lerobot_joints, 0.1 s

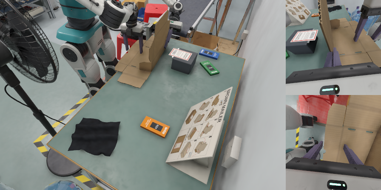R joints 65 7 -110 101 57 -75 18, 298 24 733, 6 0 -100, 99 -8 6, 90. L joints 46 34 -69 60 122 -61 -98, 481 86 763, -8 -81 -58, -100 9 1, 2. Torso joints 393. Base. Camera 664 -867 1390, -21 62 -75, 95 33 0
{"right_j1.pos": 65.5, "right_j2.pos": 6.6, "right_j3.pos": -110.0, "right_j4.pos": 100.7, "right_j5.pos": 57.3, "right_j6.pos": -75.0, "right_j7.pos": 18.4, "right_grip.pos": 70, "left_j1.pos": 45.7, "left_j2.pos": 33.8, "left_j3.pos": -69.2, "left_j4.pos": 60.4, "left_j5.pos": 121.9, "left_j6.pos": -61.3, "left_j7.pos": -97.7, "left_grip.pos": 2, "t1.pos": 392.7, "forward.pos": 0.0, "left.pos": 0.0, "turn_left.pos": 0.0}

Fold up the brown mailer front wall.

{"right_j1.pos": 65.6, "right_j2.pos": 6.9, "right_j3.pos": -109.7, "right_j4.pos": 98.8, "right_j5.pos": 58.0, "right_j6.pos": -74.1, "right_j7.pos": 16.2, "right_grip.pos": 70, "left_j1.pos": 45.6, "left_j2.pos": 33.4, "left_j3.pos": -69.4, "left_j4.pos": 59.4, "left_j5.pos": 121.5, "left_j6.pos": -61.2, "left_j7.pos": -98.3, "left_grip.pos": 0, "t1.pos": 392.3, "forward.pos": 0.0, "left.pos": 0.0, "turn_left.pos": 0.0}
